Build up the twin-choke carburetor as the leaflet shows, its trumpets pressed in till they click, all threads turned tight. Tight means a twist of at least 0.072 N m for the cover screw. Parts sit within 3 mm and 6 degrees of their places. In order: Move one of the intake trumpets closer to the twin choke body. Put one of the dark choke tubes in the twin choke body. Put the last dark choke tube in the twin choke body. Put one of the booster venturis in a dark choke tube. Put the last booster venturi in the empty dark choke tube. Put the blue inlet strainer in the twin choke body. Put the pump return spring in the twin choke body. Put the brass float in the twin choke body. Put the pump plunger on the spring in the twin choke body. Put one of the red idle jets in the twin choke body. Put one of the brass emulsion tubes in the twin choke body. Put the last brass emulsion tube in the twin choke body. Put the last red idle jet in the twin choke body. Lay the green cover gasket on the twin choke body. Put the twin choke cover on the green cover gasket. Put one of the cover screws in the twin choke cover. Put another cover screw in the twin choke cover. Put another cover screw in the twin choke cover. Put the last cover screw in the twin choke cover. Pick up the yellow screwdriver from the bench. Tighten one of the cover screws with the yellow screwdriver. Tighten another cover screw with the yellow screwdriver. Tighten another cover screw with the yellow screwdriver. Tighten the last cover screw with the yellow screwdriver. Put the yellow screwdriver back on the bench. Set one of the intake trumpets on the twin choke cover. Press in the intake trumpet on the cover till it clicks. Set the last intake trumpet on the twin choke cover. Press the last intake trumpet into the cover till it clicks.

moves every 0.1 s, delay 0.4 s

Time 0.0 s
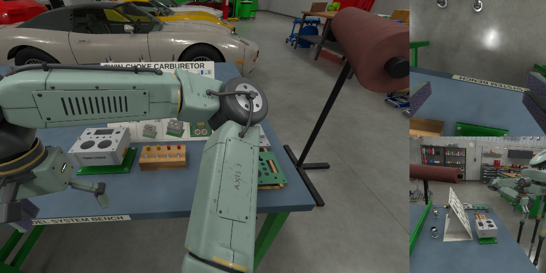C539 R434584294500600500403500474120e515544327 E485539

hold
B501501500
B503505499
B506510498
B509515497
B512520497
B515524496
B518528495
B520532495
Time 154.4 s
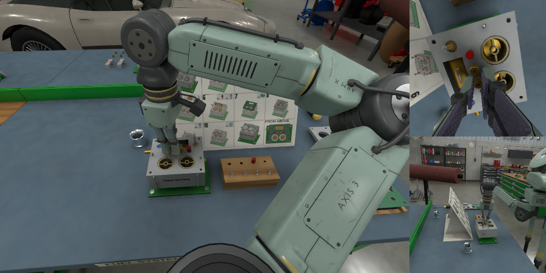C545 R479582326500600500481500402010e564540303 E513545

R500495500500501500500
R501485500500503500500
R505480500500506500500
R512482500500510500500
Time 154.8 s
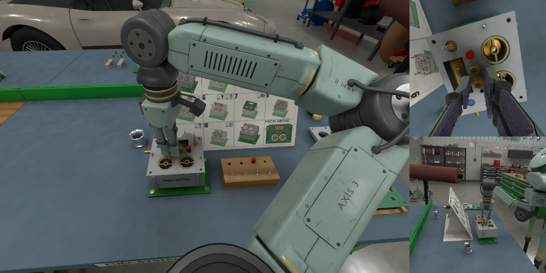C545 R479582326500600500481500402020e564540303 E513545

R523488501500515500500
R535494502500520500500e521498470
R545501502500523500500e527502462
R551506503500526499500e528506459
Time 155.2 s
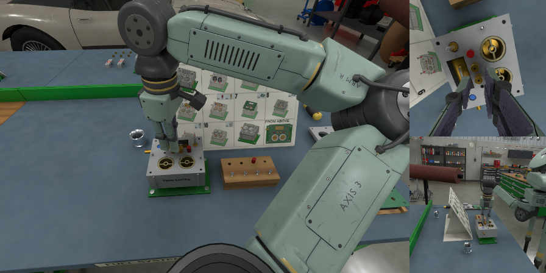C545 R481576326500600500475500403020e565537300 E513545

R554512503500529499500e527509457
R554517503500530500500e524511457
R552520503500529500500e520511459
R551522502499529499500e516510461
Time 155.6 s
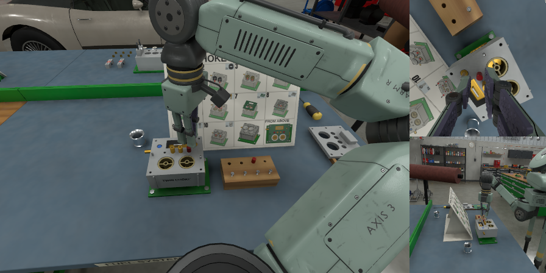C545 R496574327499600500447500415020e576538286 E513545

R544521502500526499500e511509467
R536519502500522499500e508507474
R527516502500516500500
R518514502500510500500
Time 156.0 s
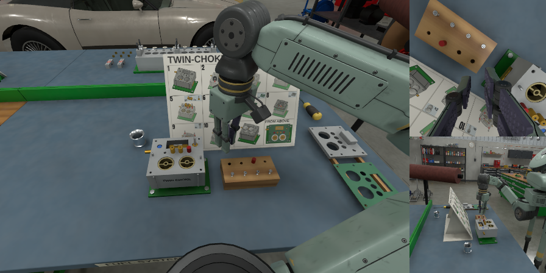C545 R519582328499600500416500447020e585543268 E513545

R509509501500505499500
R503504500
hold
hold
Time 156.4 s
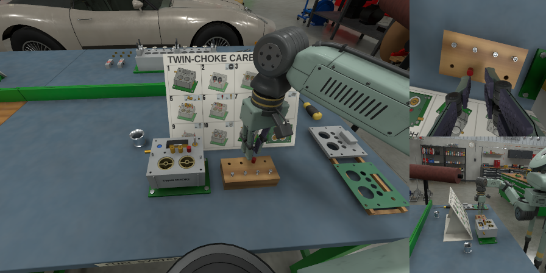C545 R534589329499600500404499473020e588547259 E513545

R501504500
R501508499
R501511499
R500512499
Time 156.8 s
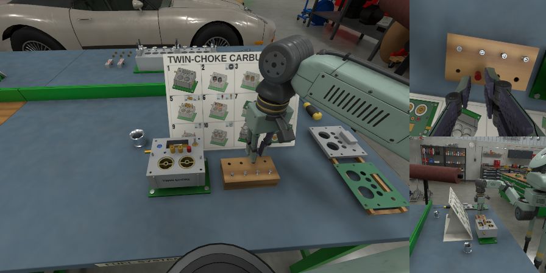C545 R535591329500600500403500476020e588547259 E513545

R500510500
R500507501
hold
hold
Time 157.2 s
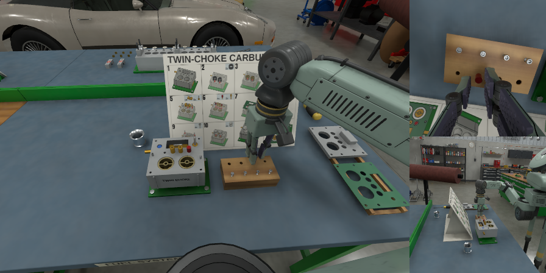C545 R536595329500600500403500476020e589549258 E513545

R500500499500500500489
hold
R500500500
hold
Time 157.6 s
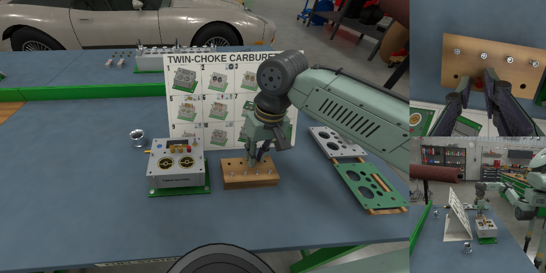C545 R536597329500600500403500476020e590550259 E513545

hold
R500500500500500500497
hold
hold
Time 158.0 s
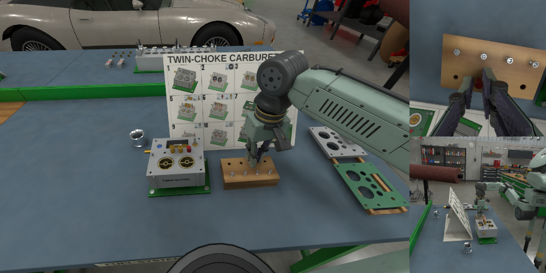C545 R536597329500600500403500476010e590550258 E513545

hold
hold
R500496500
R500491500
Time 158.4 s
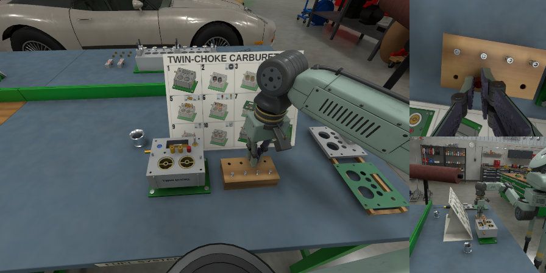C545 R536597329500600500403500476009e590550258 E513545

R500486500e498492498
R500483500500501500500e497490498
R498481500500504500500e496488499
R494479500500508500500e494484501
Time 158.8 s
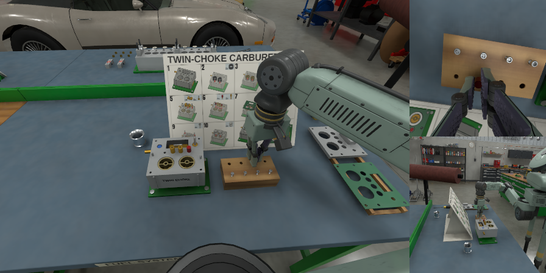C545 R536596329500600500403500476009e590550258 E513545

R483477499500513500500e490477504
R472475499500518500500e487474509
R462474498500522500500e488482521
R456474498500524500500e489490531
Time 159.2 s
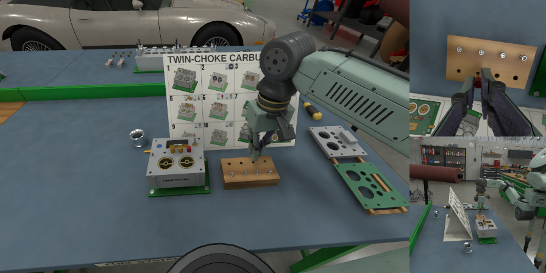C545 R534587329500600500402500482009e587544258 E513545

R454476498500525500500e486490535
R453477498500526500500e483490537
R451480497500526501500e481494541
R450485497500525501500e478497544
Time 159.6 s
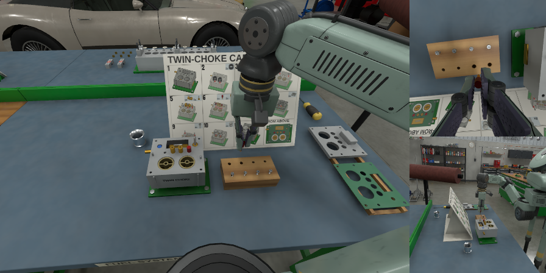C545 R522578328500600500400500508009e583537263 E513545

R450492497500525500500e475499545
R450498497500525500500e472501545
R453503498500524501500e472503541
R460507498500521501500e476504533
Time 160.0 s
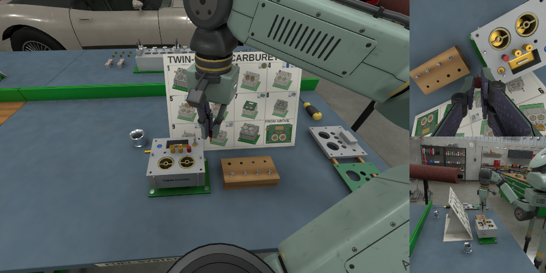C545 R501568327500600500410500544009e576533279 E513545

R472514498500517501500e484503521
R482519499500513501500e492507515
R493517500500508501500e498512511
R498513500500504501500e501514509
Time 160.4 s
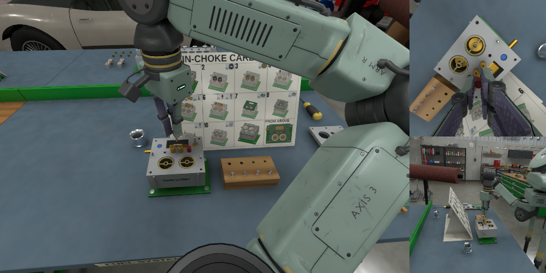C545 R481568326501600500431500572009e564532298 E513545

R500507500e501509504
Re500503501
hold
hold
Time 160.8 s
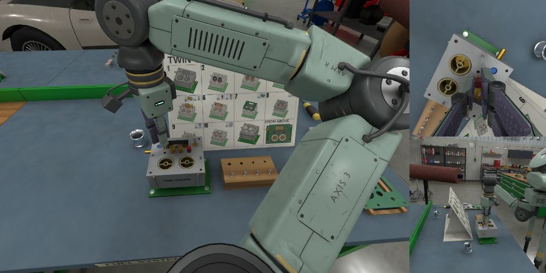C545 R474575325500600500444500583009e559537306 E513545

R500501499
R500502499
R500504499
R500505500
R500507500
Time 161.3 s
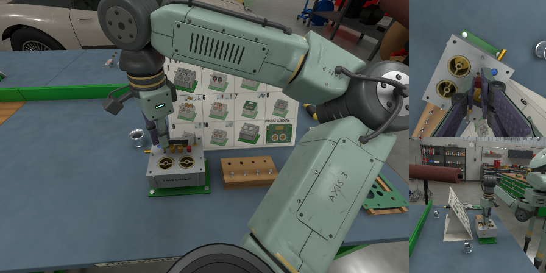C545 R474576325500600500444500583009e559537306 E513545

R500508500
R500508500
R500507500
R500507500
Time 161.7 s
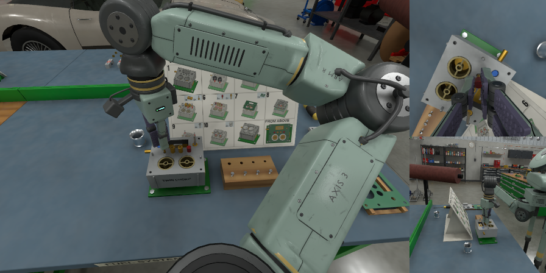C545 R474577325500600500444500583009e560538307 E513545

R500506500
hold
R500501500
hold
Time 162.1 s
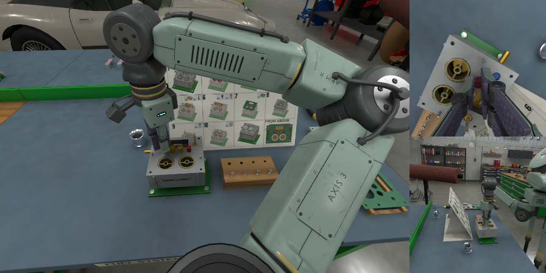C545 R474580325500600500444500583009e560539307 E513545

hold
R500500500500500500511
hold
hold
hold
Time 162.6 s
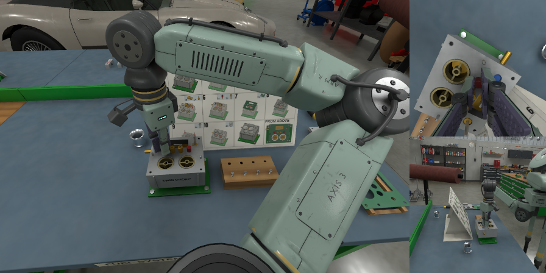C545 R474582325500600500444500583009e560540307 E513545

hold
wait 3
R500495500500501500540
R500485500500501500540
R502480499500503500540
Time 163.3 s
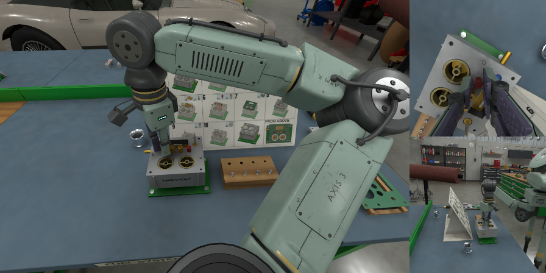C545 R474582325500600500444500583020e560540307 E513545

R505481499500506500540
R512487500500508499540
R521493500500510499534
R532497500500513500500
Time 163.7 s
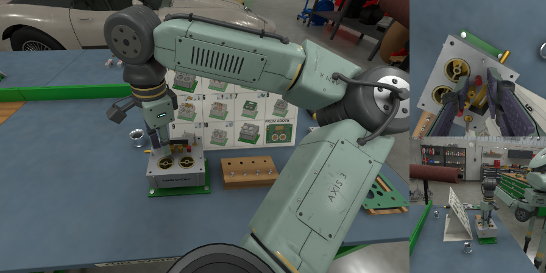C545 R474578325500600500445500584034e560538306 E513545

R543499499500517500500
R550500499500520500500
R554502499500521500500
R556503499500522500500
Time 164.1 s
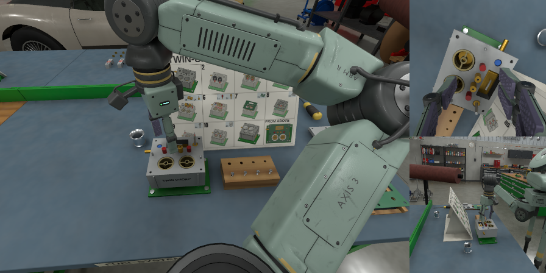C545 R481573325500600500457500590069e566537299 E513545

R556505499500522499500e524502448
R555508499499522499500e517495444
R555510499499522499500e514500449
R554510500500522499500
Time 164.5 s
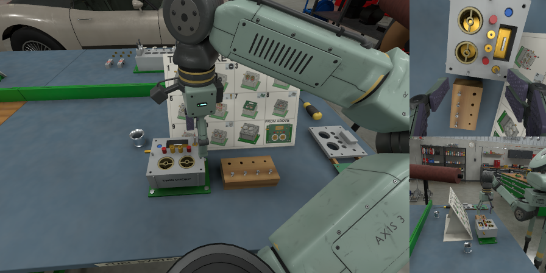C545 R502574325499600500485500599081e580542282 E513545

R554511500500522499500e507502457
R555512499500522500500e502496455
R554511498500522499500e501498462
R554511499500522499500e501503470
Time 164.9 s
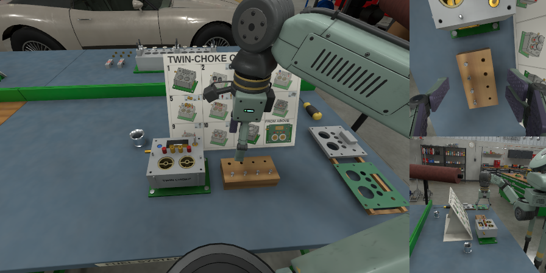C545 R526577324500600500518500598081e587543260 E513545

R554512500500522499500
R554512500501522499500
R555512499501522499500
R554512499500522499500
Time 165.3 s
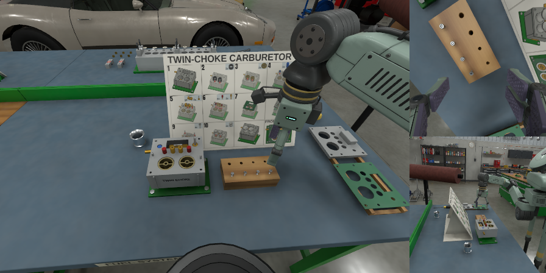C545 R550582324500600499549501587081e588544244 E513545

R554512500500522499500e500503491
R553511500500522499500e500502495
R554511500500522499500e501504498
R554512500500522499500e502505502
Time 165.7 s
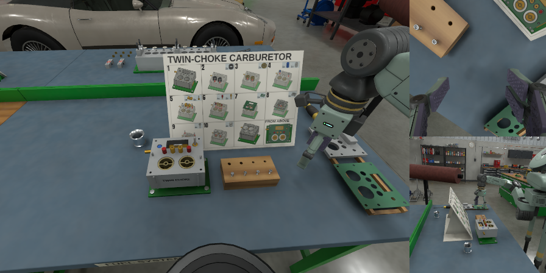C545 R573587324500600500575500566081e589547237 E513545

R553512500500521499500e502505504
R547511501501519499500e503506506
R540511501501517499500e503505507
R529510501500512499500
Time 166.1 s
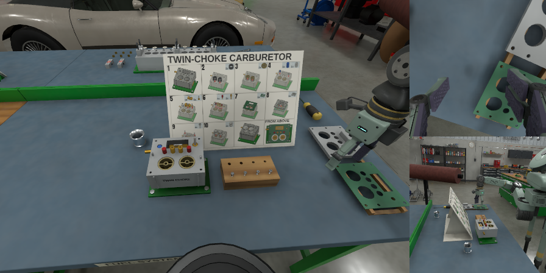C545 R597592323499600500592501538081e589549236 E513545

R519510501500507499500
R509507502500503499500
R503504501
hold
